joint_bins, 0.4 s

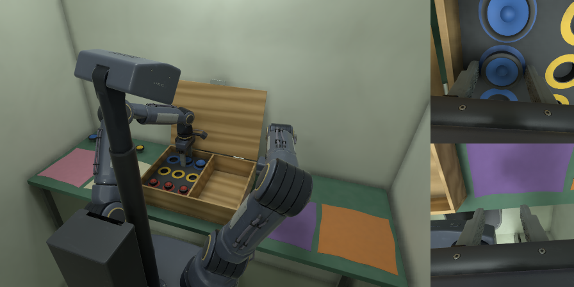R joints -13 -7 -9 110 -21 79 8, 325 -279 193, 0 0 -100, 1 -100 0, 48. L joints -9 39 6 80 -25 68 -65, 536 138 81, 0 0 -100, -100 0 0, 62. Torso joints 392. Base. Camera -417 -340 846, 79 28 -54, 34 -94 0

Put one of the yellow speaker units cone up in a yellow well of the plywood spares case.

128 128 128 128 128 128 128 111 130 112 130 113 132 156 115 144 128 128 128 128
